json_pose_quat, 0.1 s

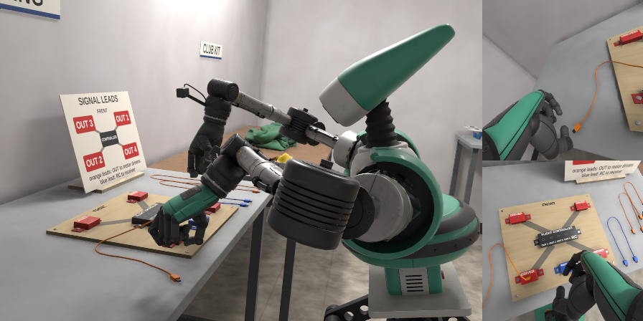R 507 -44 148, -25 56 -79, 61 -54 -58, 12, tips 18 28 106, 18 66 108, 7 44 74, -10 40 66, -21 39 60. L 446 240 68, 5 -6 -100, -84 -55 0, 12, tips 17 -28 106, 17 -66 107, 6 -43 74, -10 -40 66, -21 -39 60. Base. Camera 122 1085 419, 24 -95 -19, -96 -26 8
{"right": {"position": [0.507, -0.044, 0.148], "rotation": [0.324, -0.879, -0.351, 0.016], "gripper": 0.012, "thumb": [0.018, 0.028, 0.106], "index": [0.018, 0.066, 0.108], "middle": [0.007, 0.044, 0.074], "ring": [-0.010, 0.040, 0.066], "little": [-0.021, 0.039, 0.060]}, "left": {"position": [0.446, 0.240, 0.068], "rotation": [0.017, 0.879, -0.474, 0.035], "gripper": 0.012, "thumb": [0.017, -0.028, 0.106], "index": [0.017, -0.066, 0.107], "middle": [0.006, -0.043, 0.074], "ring": [-0.010, -0.040, 0.066], "little": [-0.021, -0.039, 0.060]}, "base": [0.000, 0.000, 0.000]}

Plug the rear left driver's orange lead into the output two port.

{"right": {"position": [0.505, -0.055, 0.154], "rotation": [0.357, -0.889, -0.286, 0.024]}, "left": {"position": [0.446, 0.241, 0.053], "rotation": [0.006, 0.914, -0.406, 0.009], "index": [0.017, -0.066, 0.108], "middle": [0.006, -0.043, 0.075], "ring": [-0.010, -0.040, 0.065]}}
